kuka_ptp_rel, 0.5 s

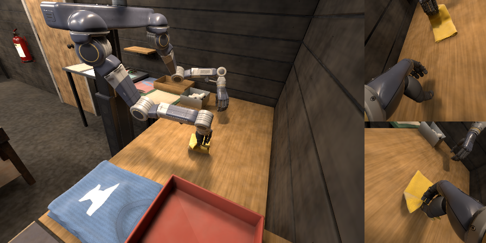R joints -32 35 31 60 16 -95 -95, 474 -2 887, 1 -6 -100, -21 98 -6, 3, tips 15 40 123, 21 59 125, 4 57 124, -13 55 122, -27 57 109. L joints 70 38 -53 70 61 -87 -76, 451 395 914, -5 8 -100, -57 81 9, 51, tips 15 -14 124, 22 -80 125, 4 -80 126, -13 -80 121, -28 -82 110. Torso joints 712. Base. Camera 674 -651 1469, -36 75 -55, 89 46 5

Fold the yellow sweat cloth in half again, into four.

R: PTP_REL {A1 -3.99, A2 0.20, A3 -2.12, A4 2.19, A5 -2.51, A6 0.93, A7 6.12}
R: GRIP(0.0)
R: SET_index({index_x 0.5, index_y -1.2, index_z -0.1})
R: SET_ring({ring_x 0.0, ring_y -1.3, ring_z 0.1})
R: SET_little({little_x -0.1, little_y -0.9, little_z 0.0})
L: PTP_REL {A1 -0.07, A2 0.00, A3 -0.02, A4 0.03, A5 -0.03, A6 0.02, A7 0.09}
L: GRIP(51.1)
